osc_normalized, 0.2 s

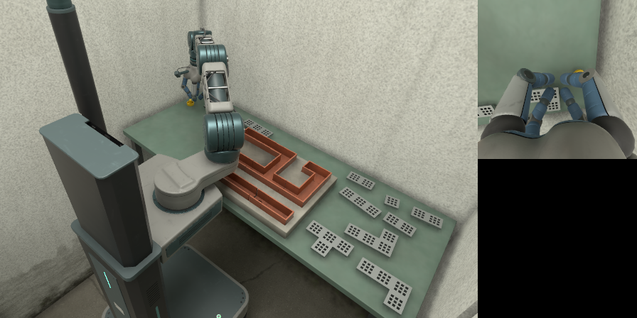R 542 395 90, -1 7 -100, 83 56 4, 22, tips 0 -20 157, 20 0 157, 0 21 157, -21 0 158. Base. Camera -384 -527 857, 61 43 -66, 62 -78 6

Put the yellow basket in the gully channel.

[0.104, 0.238, -0.091, 0.010, -0.011, 0.142, 0.71, 0.000, 0.000, 0.000, 0.000, 0.000, 0.000, 0.000, 0.000, 0.000, 0.000, 0.000, 0.000, 0.000, 0.000, 0.000]
